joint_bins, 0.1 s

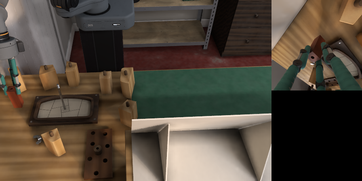R joints 52 -24 27 99 4 44 -141, 586 -293 961, 34 1 -94, -94 -1 -34, 37. Torso joints 732. Base. Camera 1332 154 1718, -69 3 -73, 4 100 -1

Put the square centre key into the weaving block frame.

123 127 123 126 122 136 132 0 128 128 128 128
